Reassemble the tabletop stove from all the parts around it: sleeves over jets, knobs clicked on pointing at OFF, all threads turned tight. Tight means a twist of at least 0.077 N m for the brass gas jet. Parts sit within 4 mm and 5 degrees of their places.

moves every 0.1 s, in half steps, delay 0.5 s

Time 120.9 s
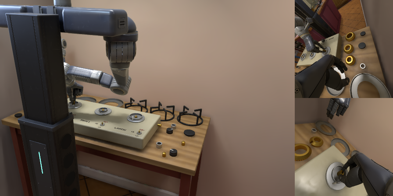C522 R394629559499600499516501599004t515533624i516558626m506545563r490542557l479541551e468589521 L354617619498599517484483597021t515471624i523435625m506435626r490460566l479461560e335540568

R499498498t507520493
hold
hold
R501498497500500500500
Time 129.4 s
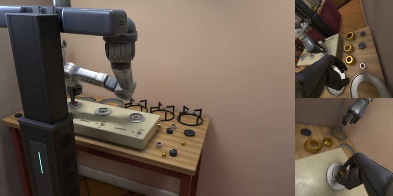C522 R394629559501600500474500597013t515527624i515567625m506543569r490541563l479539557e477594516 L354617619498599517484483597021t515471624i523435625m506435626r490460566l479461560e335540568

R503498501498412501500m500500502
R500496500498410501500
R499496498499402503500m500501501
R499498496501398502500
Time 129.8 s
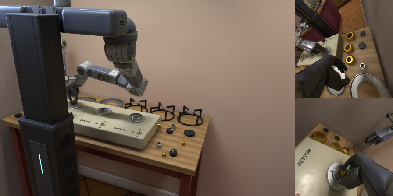C522 R394630558501600500415501553013t515527624i515567625m506543571r490541565l479539559e489589520 L354617619498599517484483597021t515471624i523435625m506435626r490460566l479461560e335540568

R499498496501398502500
R499496496501420502500e416452526
R499494496501462502500
R504498499500490500500
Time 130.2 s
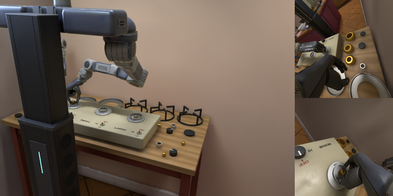C522 R394630559501600500401501488013t515527624i515567625m507543573r490541566l479539560e487580528 L354617619498599517484483597021t515471624i523435625m506435626r490460566l479461560e334540568

R506500498
hold
hold
R499500498502504499500t500504500i500495500
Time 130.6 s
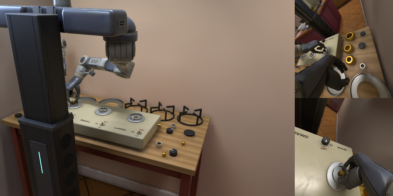C522 R394629559500600500432500427013t515527624i515567625m507544574r490541566l479539560e470571535 L354617619498599517484483597021t515471624i523435625m506435626r490460566l479461560e334539568

R499500498502508499500
R503500497502510499500t500504500i500495500
R503498497500512500500t500504500i501494500
R501498497500518500500i501494500
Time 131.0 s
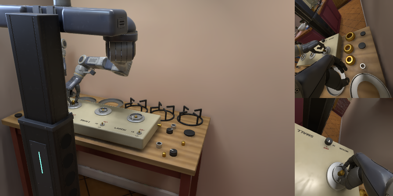C522 R394629559500600500435499424013t515527624i515567625m507544574r490541566l479539560e468570535 L354617619498599517484483597021t515471624i523435625m506435626r490460566l479461560e335539568

R501498497500528500500t500504500i500499499
R504500499500556500500t501503499i501494498
R504502499502582499500t501511497i502487496m500500498r500500498l500501498e574534476
R503500497502590499500t502516494i503480493m500500497r500500497l501500497
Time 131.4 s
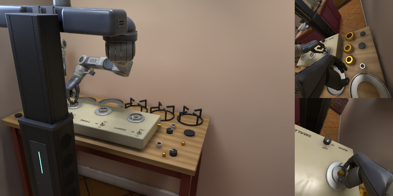C522 R394629559500600500432500427008t515530624i515563626m507544574r490541566l479539560e470571535 L354617619498599517484483597021t515471624i523435625m506435626r490460566l479461560e334539568

R503500497500590500500t502517494i504479492m500500497
R501500497500588500500t502518494i504478492m500500497r500500497l501500497
R501498497500588500500m500500497r500500497
R502500495500588500500t504517494m500500497l500500498
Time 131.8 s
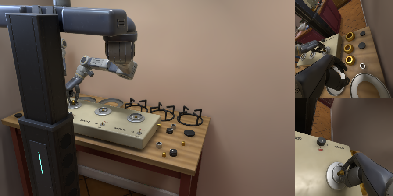C522 R394629559501600500415501447005t515533624i515561626m507544574r490541566l479539560e477574533 L354617619498599517484483597021t515471624i523435625m506435626r490460566l479461560e335539568

R503500497502588499500t505518494i501480492m500500497r500500497l500500498
R501500497502592499500
R501500497500600500500m500500497r500501497l500501498e446532482
R501498497499604498500
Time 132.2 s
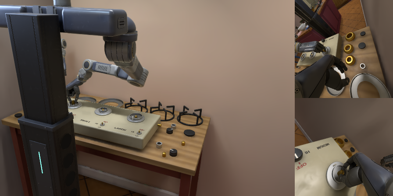C522 R394629559501600500401501511003t514534624i518560626m507544571r490541563l479539556e490581526 L354617619498599517484483597021t515471624i523435625m506435626r490460566l479461560e334539568

R501500497501604497500
R501500497501604497500m500501497r499501498l500501499e408496505
R501498497501606497500
R499498498501602497500
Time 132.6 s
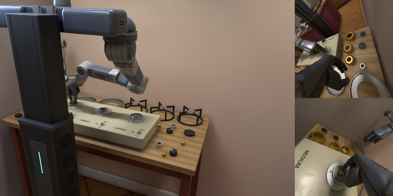C522 R394629559500600499428501570003t515533624i516559626m507544567r490540559l479539554e488589520 L354617619498599517484483597021t515471624i523435625m506435626r490460566l479461560e334539568

R499498498501596497500
R499498498499594498500
R499498498499598498500e408458499
R500498496499580498500
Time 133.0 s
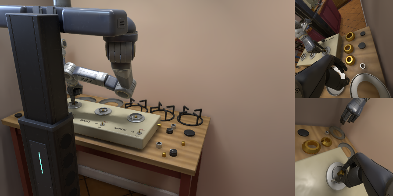C522 R394630559499600499488501599004t515533624i516559626m507544565r490541557l479540552e472592518 L354617619498599517484483597021t515471624i523435625m506435626r490460566l479461560e335540568

R500498496499540498500
Rt506520493i503482493r500501499l500501499
hold
R499498496500500500500
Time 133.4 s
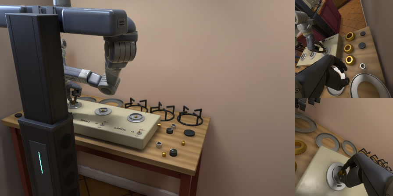C522 R394630559499600500565501576004t514533624i516558626m507545563r490542556l478541552e452588518 L354617619498599517484483597021t515471624i523435625m506435626r490460566l479461560e335540568

R499498498
hold
Rt503510497i502490497
R499498498500496500500t501500500i500499500
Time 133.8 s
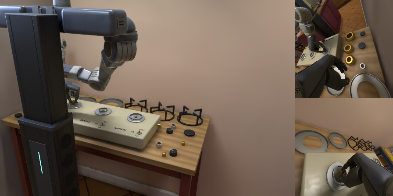C522 R394630559500600500588500548004t514533624i516559626m507545563r490542556l478541552e443583518 L354618619498599517484483597021t515471624i523435625m506435626r490460566l479461560e335540568

R499498498500492500500t500498500i500501500
R499498498499488498500t500497500i499502500
R501498497497468499500t500497500i499503500
R501498497498434501500t500495500i499507499m500500502r500499502l500499501
R502500495500410500500t501497500i500506499m500497504r500498506l501497503e580530508
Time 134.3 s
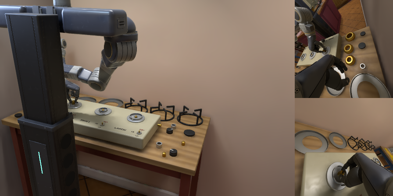C522 R394630559499600500588501548004t515533624i516559626m507545563r490543555l478542551e443583518 L354617619498599517484483597021t515471624i523435625m506435626r490460566l479461560e335540568

R502500495500402500500i500504499m500500505r500499505l500499504
R503500497500402500500i500501500m500498505r500498504l501498504
R501498497500402500500m499500506r500499505l501499506e591516497
R500498496500402500500m499500505r500499505
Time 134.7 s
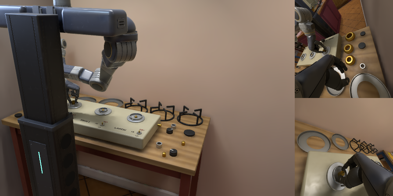C522 R394629559500600500581501559009t514530624i515562626m507545563r490543555l478542551e445584518 L354618619498599517484483597021t515471624i523435625m506435626r490460566l479461560e335540568

R500500496500402500500m500501505r500501503l500501503e585502498
R501500497500402500500m500500502r500500502l500500501
R502498499501402502500m500500502r500500501e569480512
R502498499501404502500
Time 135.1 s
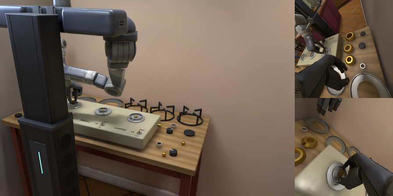C522 R394629559500600499533501595014t515527624i515567625m507544567r490541560l478540554e464591519 L354617619498599517484483597021t515471624i523435625m506435626r490460566l479461560e335540568

R502498499500408500500
R500498500498426501500
R501496502499460503500
hold
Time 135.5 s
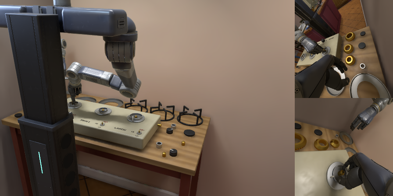C522 R394630559501600499452501588014t515527624i515568625m506543573r490540565l478539559e482592518 L354617619498599517484483597021t515471624i523435625m506435626r490460566l479461560e335540568

hold
hold
R501500497
Rt500503500i500497500
